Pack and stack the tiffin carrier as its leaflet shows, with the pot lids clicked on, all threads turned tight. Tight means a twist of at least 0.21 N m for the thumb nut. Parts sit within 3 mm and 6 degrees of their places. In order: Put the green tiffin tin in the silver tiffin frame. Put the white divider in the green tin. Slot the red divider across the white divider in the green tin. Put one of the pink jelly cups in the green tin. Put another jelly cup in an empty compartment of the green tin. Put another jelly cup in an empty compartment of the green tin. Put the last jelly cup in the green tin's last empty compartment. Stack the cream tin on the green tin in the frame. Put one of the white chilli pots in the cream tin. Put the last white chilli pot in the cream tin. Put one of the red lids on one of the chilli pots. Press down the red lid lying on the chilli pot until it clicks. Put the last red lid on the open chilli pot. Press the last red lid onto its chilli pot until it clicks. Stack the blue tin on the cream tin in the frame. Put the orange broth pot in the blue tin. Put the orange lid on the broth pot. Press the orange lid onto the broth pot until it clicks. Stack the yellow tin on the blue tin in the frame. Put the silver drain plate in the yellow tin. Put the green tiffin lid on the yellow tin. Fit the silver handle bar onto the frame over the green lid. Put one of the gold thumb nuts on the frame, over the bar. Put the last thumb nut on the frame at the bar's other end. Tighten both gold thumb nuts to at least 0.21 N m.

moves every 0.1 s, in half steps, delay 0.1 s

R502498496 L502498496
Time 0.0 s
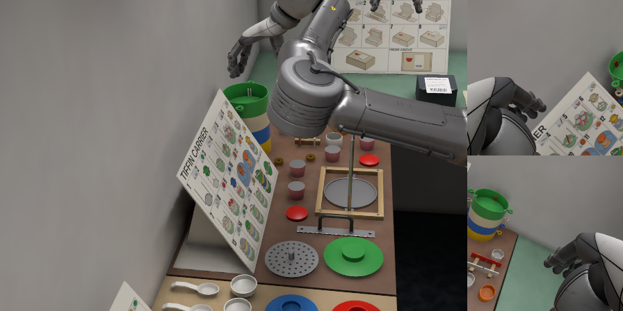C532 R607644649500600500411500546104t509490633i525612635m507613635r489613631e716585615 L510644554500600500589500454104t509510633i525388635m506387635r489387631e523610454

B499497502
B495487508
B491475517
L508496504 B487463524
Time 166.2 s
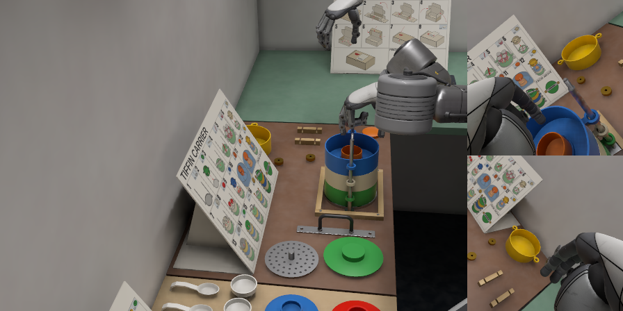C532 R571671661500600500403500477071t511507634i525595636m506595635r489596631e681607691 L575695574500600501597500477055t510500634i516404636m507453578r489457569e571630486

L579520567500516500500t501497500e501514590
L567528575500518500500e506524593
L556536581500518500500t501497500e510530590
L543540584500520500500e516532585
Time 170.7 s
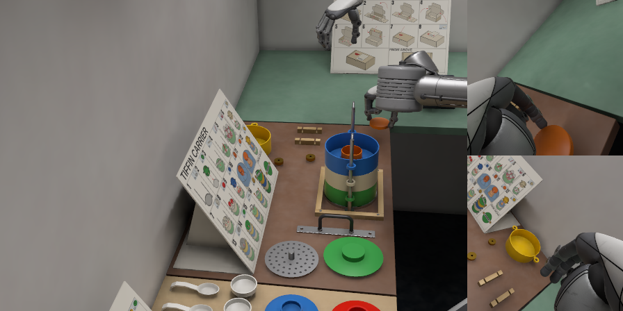C532 R571672662500600500403500477071t511507634i525595636m506595635r489596631e680607691 L598723633498600502573503432038t512487634i516414636m507453577r489456568e583650535

L518450402497506500500e467458431
L513452402497506500500e471462423
L503454402496506498500e474462418
L494454401496506498500t500499500e476456411
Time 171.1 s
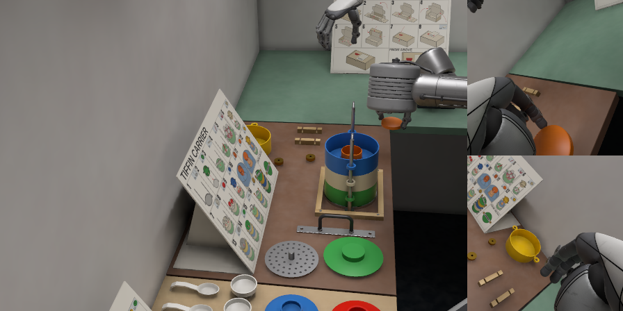C532 R571672662500600500403500477071t511507634i525595636m506595635r489596631e681607691 L602713613498600503571503429038t512487634i516414636m507453577r489456568e575641519

Re496502501 L484456402499506498500e481458402
L473458404499506498500
L459462409497506500500
L444460416497506500500
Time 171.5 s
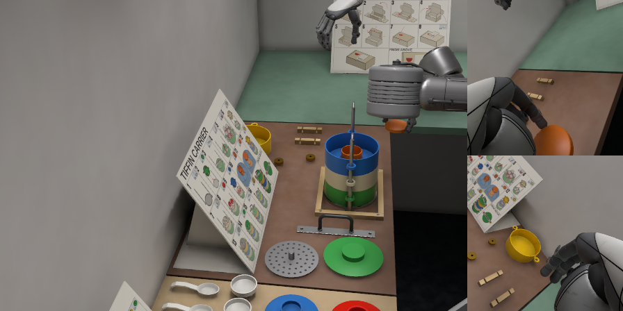C532 R571672662500600500403500477071t511507634i525595636m506595635r489596631e681607691 L597702590498600502567503426038t512488634i516414636m507453577r489456568e571631491

L432468424499506498500e510462386
L421474433499504498500e516464396
L413482445e517472414
L408490454500502500500e518482434
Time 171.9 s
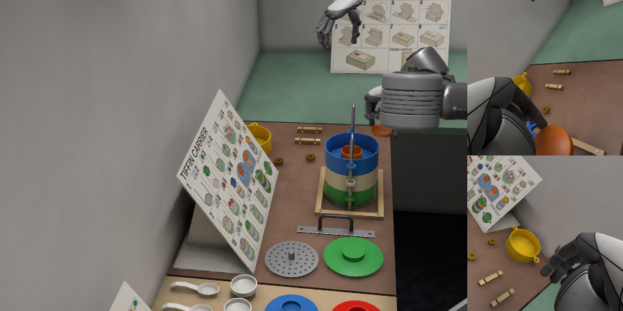C532 R571672661500600500403500477071t511507634i525595636m506595635r489596631e681607691 L581696575499600502564502423038t512488634i516414636m507453577r489456568e573624469

L418502466e512496451
L434514476
L460522486
L485526494t499498500
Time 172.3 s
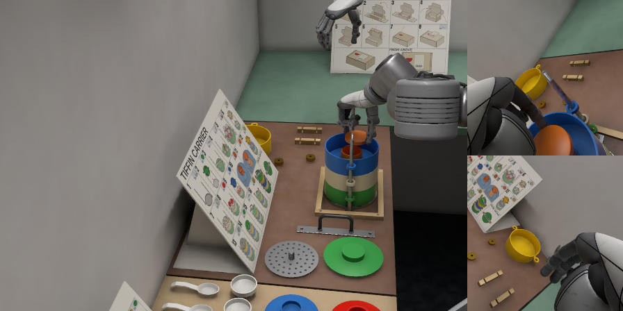C532 R571672662500600500403500477071t511507634i525595636m506595635r489596631e681607691 L565698569499600501563502423038t512488634i516414636m507453577r489456568e575625462

L497516497t499498500
L503504497t499498500
Lt499499500
Lt499499500
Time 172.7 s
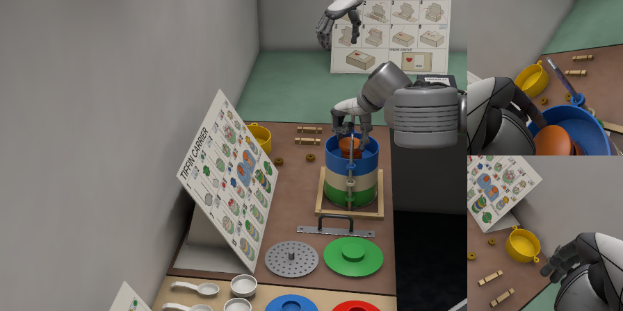C532 R571672662500600500403500477071t511507634i525595636m506595635r489596631e681607691 L564701569499600502563502423038t512487634i516414636m507453577r489456568e575627462

Lt499499500
Lt499498500
L502500499t499498500
Lt499498500
Lt499498500
Lt499499500
Lt499499500
Lt499499500
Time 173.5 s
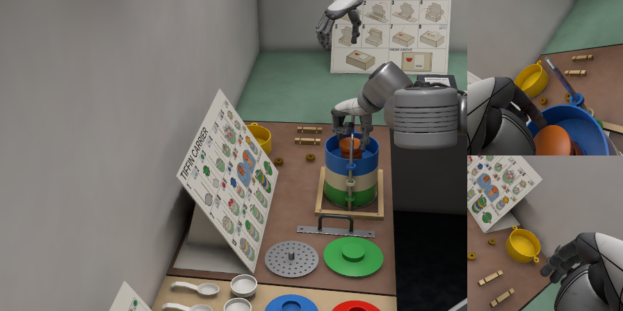C532 R571672662500600500403500477071t511507634i525595636m506595635r489596631e681607691 L564701569499600502563502423038t512488634i516414636m507453577r489456568e574627462

L503502497t499498500
L506510495t499498500
L506514495t499498500
L503512495t499499500
L502510496t499499500
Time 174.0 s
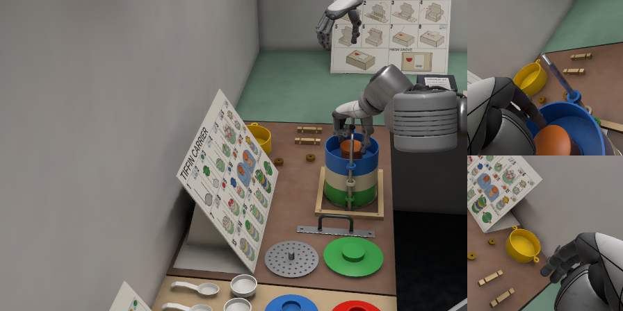C532 R571672662500600500403500477071t511507634i525595636m506595635r489596631e681607691 L564703569499600502563502423038t512488634i516414636m507453577r489456568e574629462

L502510499t499498500
L502508499t499498500
Lt499498500
Lt499499500
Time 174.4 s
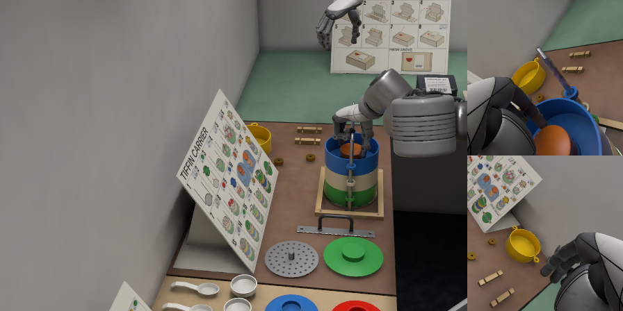C532 R571672662500600500403500477071t511507634i525595636m506595635r489596631e681607691 L564706569499600502563502423038t512488634i516414636m507453577r489456568e574631462

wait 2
Lt500499500i500501500
Lt500499500i500499500
Lt500501500
Li500499500
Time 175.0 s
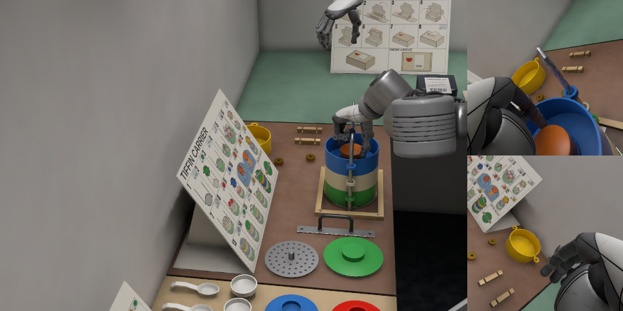C532 R571672662500600500403500477071t511507634i525595636m506595635r489596631e681607691 L564706569499600502563502423039t512488634i516413636m507453577r489456568e574631462

L500486497t500502500i500499500
L500474497t500502500i500498500
L500478497t500503500i500495500m500500501r500500501
Lt500502500m500500502r500501502
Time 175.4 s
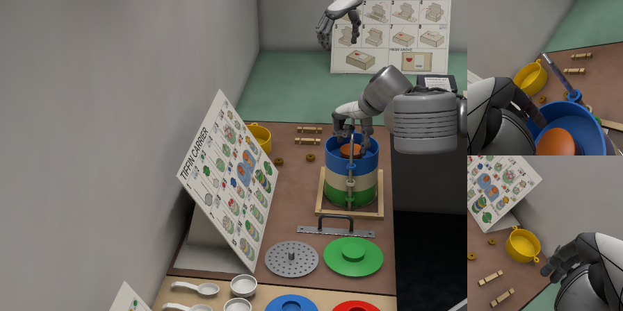C532 R571672662500600500403500477071t511507634i525595636m506595635r489596631e681607691 L564702569499600502564502423042t512490634i516411636m507453577r489456569e574629461

Lt500501500m500500502
Lt500499500m500500502r500500502
L503498497t500501500i500501500r500500501
L503496497t500497500i500505500r500500501
L503494497t501494500i500508500
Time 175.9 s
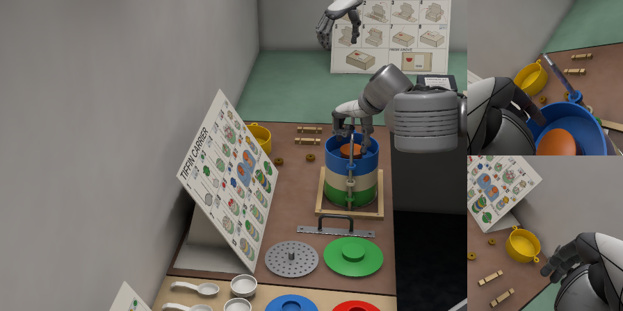C532 R571672662500600500403500477071t511507634i525595636m506595635r489596631e681607691 L564702569499600502563502423043t512491634i516410636m507453580r489457571e575629461

Lt501491500i500510500
L502498499t501492500i500511500
L500500497t501492500i500511500
L500502497t501493500i500511500
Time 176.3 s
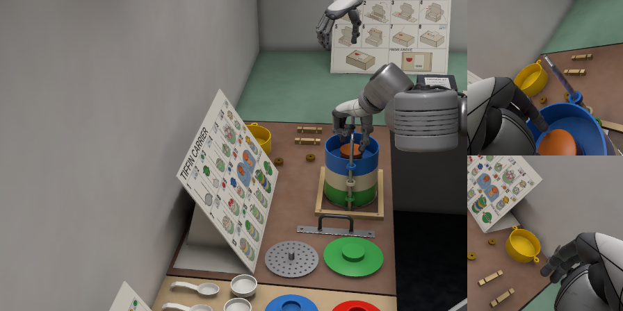C532 R571672662500600500403500477071t511507634i525595636m506595635r489596631e681607691 L564702569499600502563502423027t513481634i516423636m507453580r489457571e575628461

Lt501492500i500506500
Lt501491500i500507500
L503500497t501490500
Lt500496499i501507498
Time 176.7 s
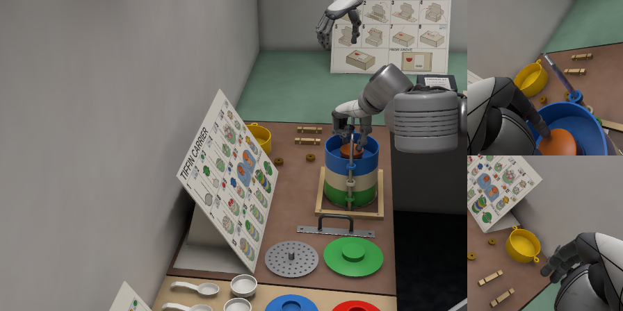C532 R571672662500600500403500477071t511507634i525595636m506595635r489596631e681607691 L564702569499600502563502423013t515471634i516431636m507453580r489457571e575629461

L502500499t501484495i503518494m500500498r500500498
L502502499t500499500i500501500m499500500r500500501
Lt500499501i499495502m500500501r500500501
L503502497t499504501i499495502m500500501r500500501
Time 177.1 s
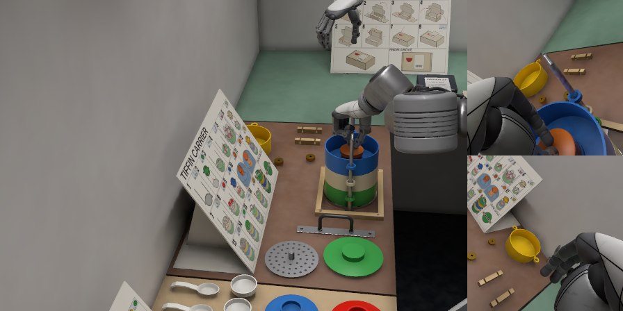C532 R571672662500600500403500477071t511507634i525595636m506595635r489596631e681607691 L564703569499600502563502423004t516465633i517437635m507453580r489457572e574629461

L503504497t500501501i499496501
L502508496
L500510497t500500501
L500514497i500497501e498506507
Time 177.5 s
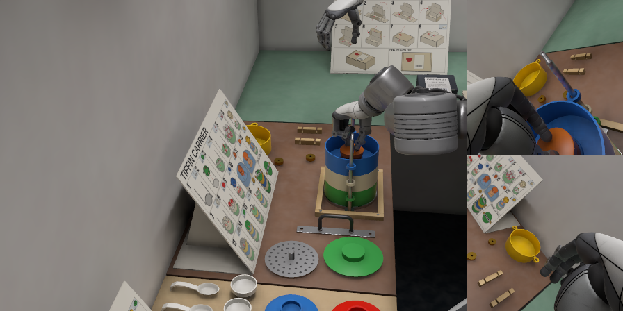C532 R572671661500600500403500477071t511507634i525595636m506595635r489596631e681607691 L564703569499600502563502423004t516465634i517436635m507453580r489457571e574630461

L500516497i500496500
L500518497
Li499496500
Li499499501
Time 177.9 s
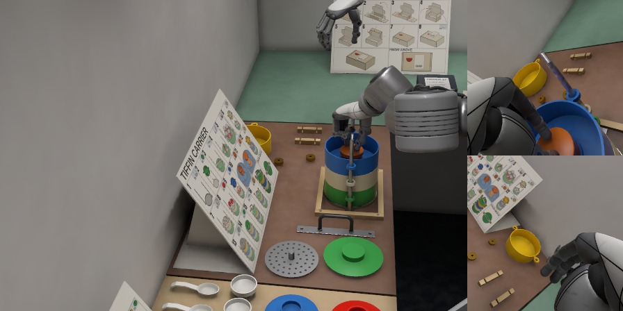C532 R572671661500600500403500477071t511507634i525595636m506595635r489596631e680607691 L564703569499600501563502423006t516465634i517433635m507453580r489457571e574629462

L500514497i500499500
L500510497t500495499i500504499m500500499r500500499
L500506497t501491497i501509497m500500496r500500497
L500498497t501491498i501508498
L500494497t499503501i499497501m500500502r500500501
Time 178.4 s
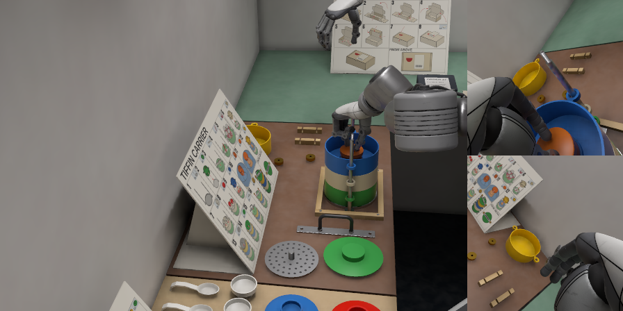C532 R571672662500600500403500477071t511507634i525595636m506595635r489596631e680607691 L564704569499600501563501423000t517461633i517439634m507453578r489457570e574629462

L502490496m500500502
Li499494502m500500502
Lm500500501
L502498499
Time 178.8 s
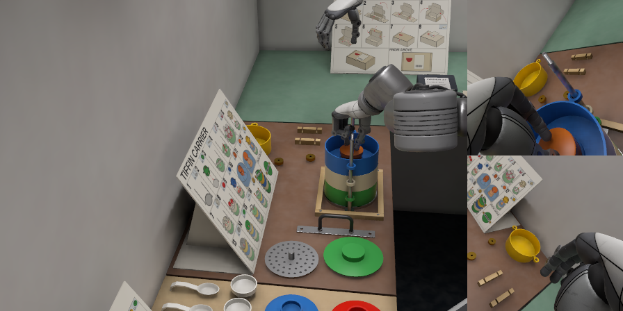C532 R571671662500600500403500477071t511507634i525595636m506595635r489596631e681607691 L564702569499600502563502423006t516465635i517434635m507453579r489457571e574629461

Rm500499500 L502498499
R492504494t501503500i500497500m500496500r500496500 L502486499
R477512488t500506500m500498500 L502470496
R458524480t500499500i500501500r500499500 L491454489
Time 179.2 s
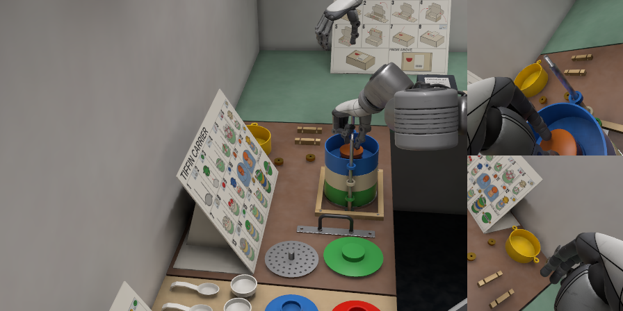C532 R569673661500600500403500477066t512510634i525593636m506592635r489593631e678607691 L564700569499600502563502423006t516466635i517434635m507453580r489457571e575626461

R442536473500502500500t500500499i500499500m500499500r500499500 L474444480
R429544467t500507500i500496500m500497500r500499500 L454442463
R421548464501504502500t500499500i500501500m500499500r500499500 L440448443
R417550459t500501500i500499500r500499500e401520470 L443458425500496500500e534458444
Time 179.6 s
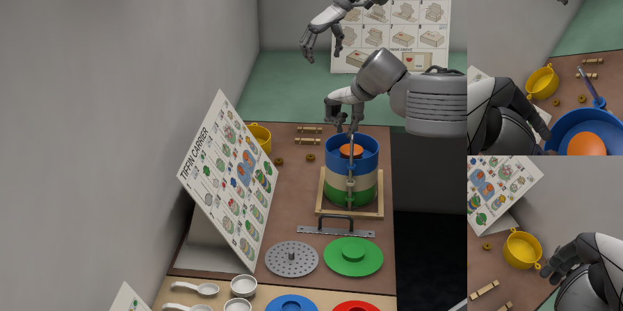C532 R554682655501600499402501479061t512513634i525591636m506590635r489592631e661610688 L555688562499600502563502423006t516466635i517434635m507453580r489457571e579617454

R417550459501504502500e401524465 L449466413500492500500
R417548459e403532461 L460474404500490500500
R417548459500504503500e408536457 L470480398499488498500
R417546459501504504500 L477484397497486500500
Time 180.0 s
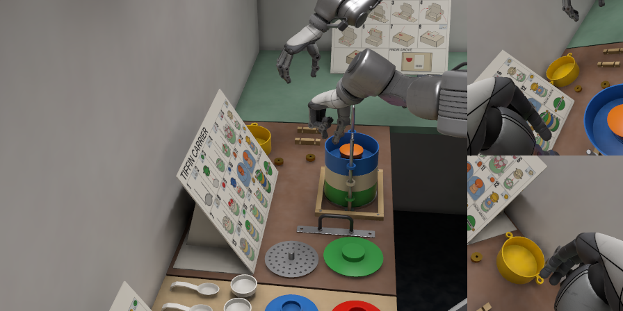C532 R536693647501600499402501481063t512512634i525591636m506591635r489591631e641615680 L546683542499600502569502427006t516466635i517434635m507453580r489457571e589611439

R417548459503504503500 L481484394497486500500
R416548458500504503500 L483486395499486498500
R417548459500504503500 L486486395499486498500
R417550462503504503500 L486486398497488500500e552490453
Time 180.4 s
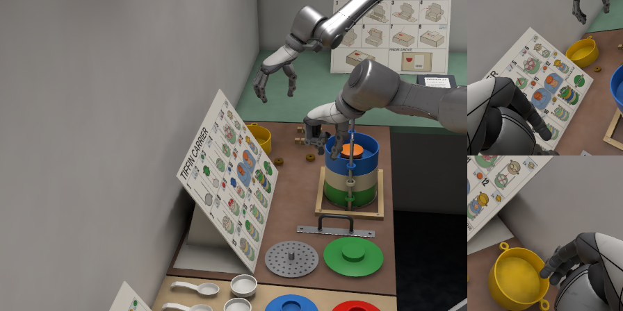C532 R517704638501600499401501484063t512512634i525591636m506591635r489591631e623624668 L541680519500600501576501435006t516466635i517434635m507453580r489457571e601610424

R418554464503504503500 L485486403497488500500e549488459
R429556467500504503500 L487486418499492498500
R443558474 L489488436499496498500
R463552486e464554447 L494490464
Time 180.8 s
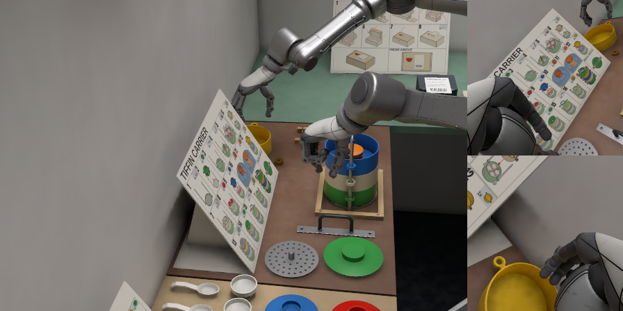C532 R503714632501600499401501486063t512512634i525591636m506591635r489591631e612634656 L538678502500600501580500439006t516466635i517434635m507453580r489457571e609609417

R485542497503502503500e479538465 L499494486
R498526504e492526484 L503496500
Re495516491
hold
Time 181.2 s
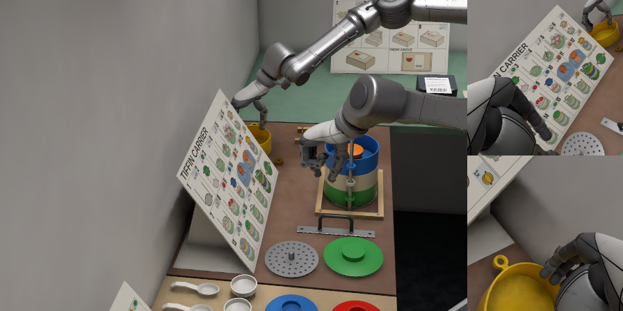C532 R499722631500600500401500487063t512512634i525591636m506591635r489591631e607642649 L537677499500600500580500440006t516466635i517434635m507453580r489457571e612608415

hold
R504500499
hold
L503498503
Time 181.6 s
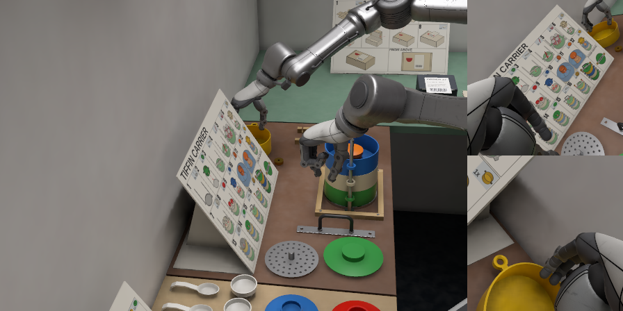C532 R499722631500600500401500487063t512512634i525591636m506591635r489591631e607642649 L537677499500600500580500440006t516466635i517434635m507453580r489457571e612608415

L502498506
hold
hold
hold
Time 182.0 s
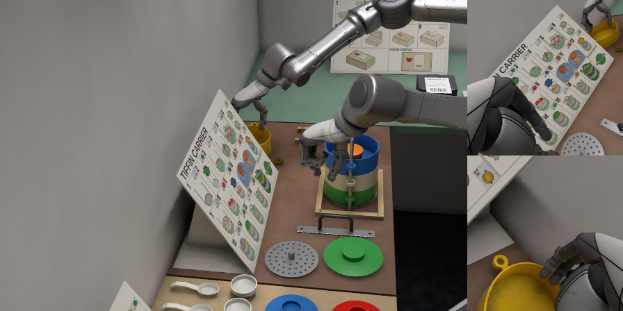C532 R499722631500600500401500487063t512512634i525591636m506591635r489591631e607642649 L537677500500600500580500440006t516466635i517434635m507453580r489457571e612608415

R506508498500506500500t500497500i500502500m500502500r500502500
R506520495500510500500t499494500i500506500m500506500r500506500
R506532495t498491500i500509500m500509500r500509500
R503540497498502501500t498489500i500511500m500511500r500511500
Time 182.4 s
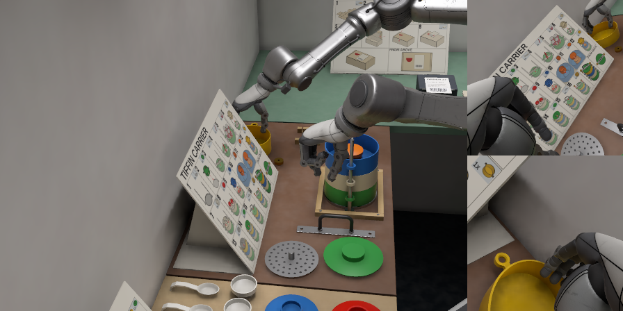C532 R500727630500600500400500491074t511506634i525596636m506596635r489597631e607644649 L537677500500600500580500440006t516466635i517434635m507453580r489457571e612608415

R502538499t498489500i500511500m500511500r500511500e492532481
R504532499t498489500i500511500m500511500r500511500e493524482
R506522501t498489499i500506500m500511500r500509500
R507520499t498487497i500505499m500512499
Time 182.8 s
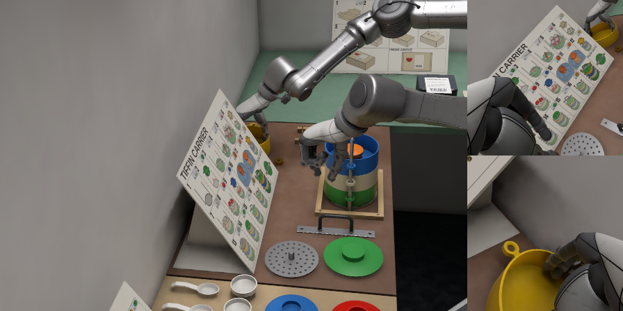C532 R499733630499600500400499491091t510501636i525611635m506606636r490608632e606648647 L537677499500600500580500440006t516466635i517434635m507453580r489457571e612608415

R508516501t498484495m500512498r499508499
R508510501t497481495m500512498r498507498
R511508501t497479493m500513497r498508498 L501498502
Rt497476492m500514497
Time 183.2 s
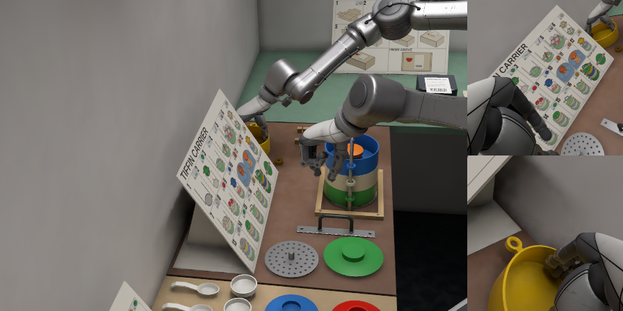C532 R500734630499600500400499491091t511503636i525611635m506609637r490610632e606649647 L537677499500600500580500440006t516466635i517434635m507453580r489457571e612608415

R511504501t497474491m500513497r498508498
R511504501t496471489m500513496r498508497
Rt496469488m500514496
R510504500t496466487r497508497
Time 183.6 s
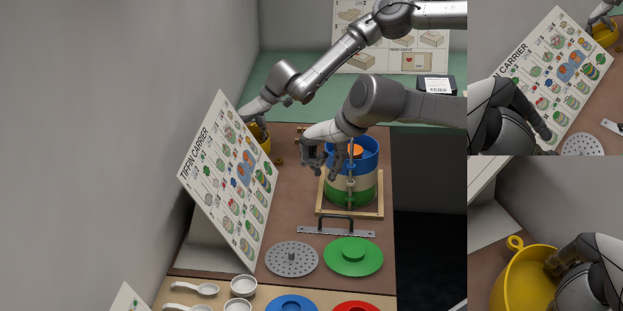C532 R500735630499600500400499491091t511503636i525611635m506609636r489611632e607649648 L537677499500600500580500440006t516466635i517434635m507453580r489457571e612608415

Rt495464485m500515496
Rt495462484m501516496r497509497
R508504501t495460483r497510497
Rm501517495
Rm501518495r497511496
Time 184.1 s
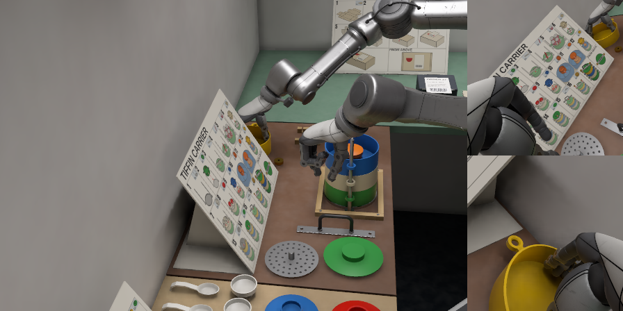C532 R501735630499600500400499491091t511503636i525611635m506609636r489611632e607649648 L537677499500600500580500440006t516466635i517434635m507453580r489457571e612608415

R508502501m501519495
R508490501m501520494r496512496
R510472502
R517444502m501522493r496514495
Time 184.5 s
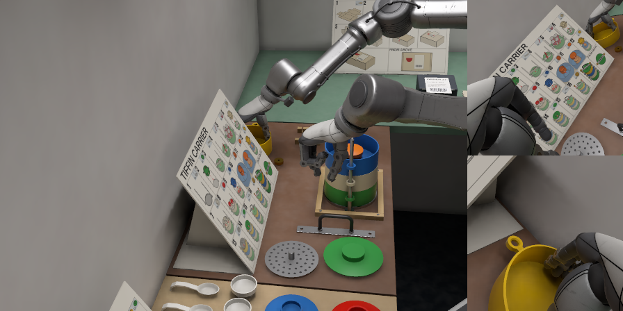C532 R501733630499600500400499491091t510502636i525611635m506608636r489610632e607647650 L537677500500600500580500440006t516466635i517434635m507453580r489457571e612608415

R530424499500498500500r496515495
R544412497m502523493e525432539
R553406492500496500500m502524493r496516495e530424540
R560406485m502525492r495516494e535430539
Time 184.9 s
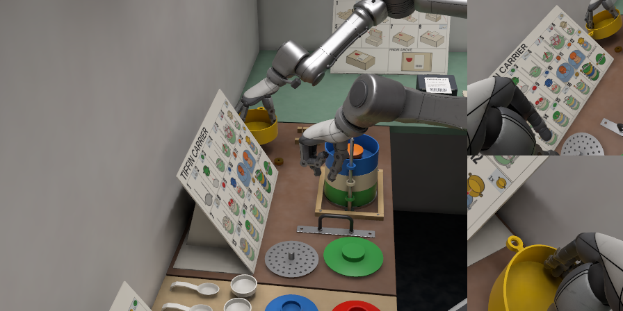C532 R507718630499600500400499490091t510502636i525611635m506608636r489610632e612637656 L537677500500600500580500440006t516466635i517434635m507453580r489457571e612609415

R563412479499496498500t495461484m502525492r495516494e539432535
R567418471m502526492r495516494
R567418465500496497500t495461484m502526491r495517494
R568424457500496497500m502525491r495516494
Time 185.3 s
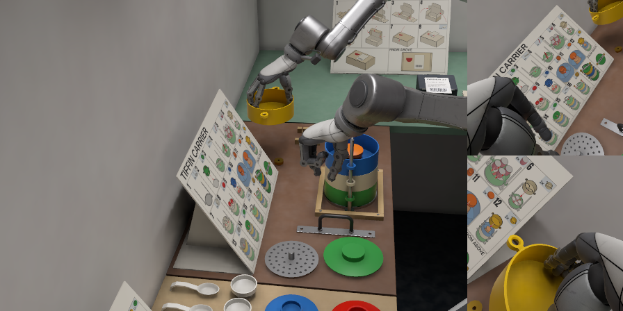C532 R520700624499600500401499488091t511504636i525611635m506611636r489612632e621622665 L537677500500600500580500440006t516466635i517434635m507453580r489457571e612608415

R563432454499496498500t495459483m502525491
R543458470t495458482m502525491r494515494
R518484490t495457481r494515494
Rt495456481
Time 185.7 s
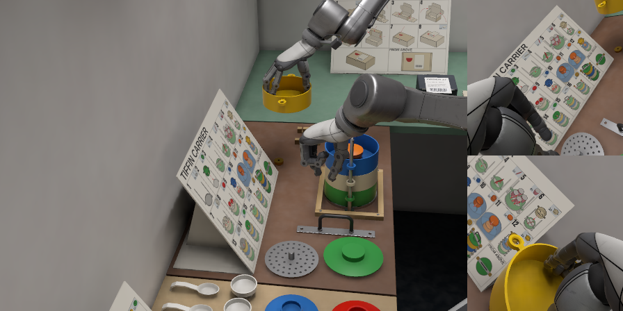C532 R531689617499600500401499486091t511504637i525611635m506612636r489613632e628613669 L537677499500600500580500440006t516466635i517434635m507453580r489457571e612608415

R500498500t495455480
Rm503525490
Rm503526490
R506496498
